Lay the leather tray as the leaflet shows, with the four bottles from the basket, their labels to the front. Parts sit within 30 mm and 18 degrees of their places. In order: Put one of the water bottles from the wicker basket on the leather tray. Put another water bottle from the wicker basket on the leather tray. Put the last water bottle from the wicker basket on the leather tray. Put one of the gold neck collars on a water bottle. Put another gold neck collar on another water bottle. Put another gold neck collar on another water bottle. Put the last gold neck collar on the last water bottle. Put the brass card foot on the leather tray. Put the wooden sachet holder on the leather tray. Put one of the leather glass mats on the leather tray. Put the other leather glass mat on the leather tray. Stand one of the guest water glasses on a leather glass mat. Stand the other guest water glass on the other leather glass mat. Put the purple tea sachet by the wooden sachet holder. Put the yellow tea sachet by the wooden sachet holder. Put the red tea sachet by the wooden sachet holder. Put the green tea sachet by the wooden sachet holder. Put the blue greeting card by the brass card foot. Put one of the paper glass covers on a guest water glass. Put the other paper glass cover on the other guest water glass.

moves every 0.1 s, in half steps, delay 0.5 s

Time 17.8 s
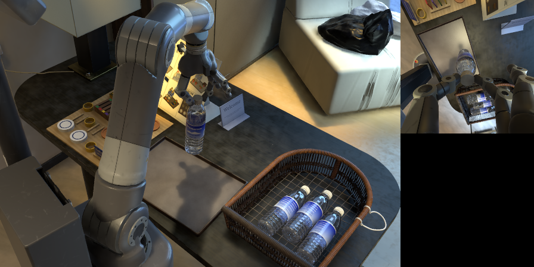C541 R495711531504600501588496547025t500474676i530595676m500522678r470595676e469612439

R466536534503518500500
R475530527503512500500
R487522515501510502500
R495514506
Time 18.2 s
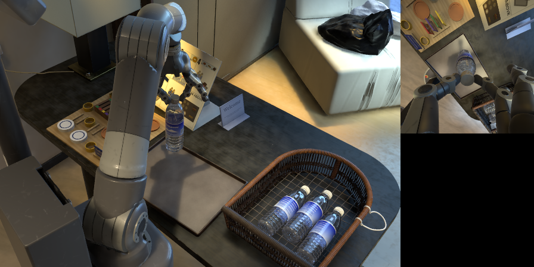C541 R477722545505600500597495525025t500474676i530595676m500522678r470595676e466619452

R500506503
R502500503
R505500504
hold
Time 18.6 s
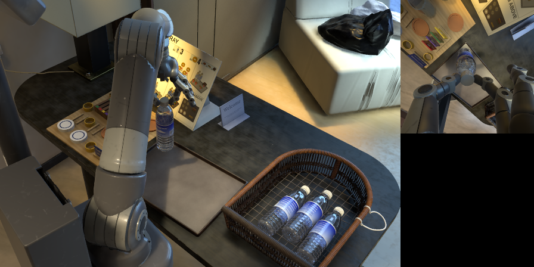C541 R468732554505600500599495511025t500474676i530595676m500522678r470595676e464626463

hold
hold
R500504500t500506498m500489496
Rt500501500m500499500
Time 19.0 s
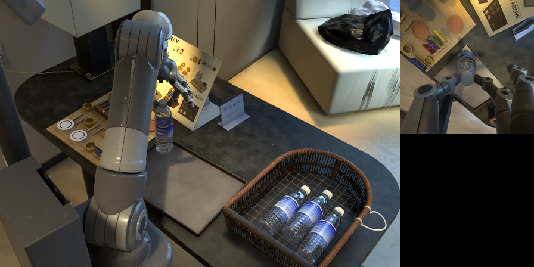C541 R468734555504600500599496509025t500474676i530595676m500522678r470595676e464626464

Rt500499500m500501500
Rt500497500m500502500
Rt500496500m500503500
Rt500492500i500507497m500508500r500507497
Rt500492500i500518490r500518490
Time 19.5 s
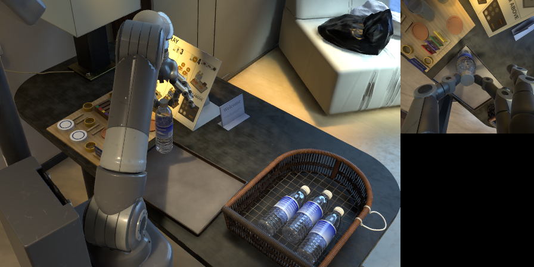C541 R468734555504600500599496509025t500474675i530595676m500523678r470595676e464626464

R500494500i500520488r500520488
R500474500t500498500i500518488r500518488
R506456498500498500500t500501500i500513490r500513490
R535460483500484500500i500509493m500500499r500509493
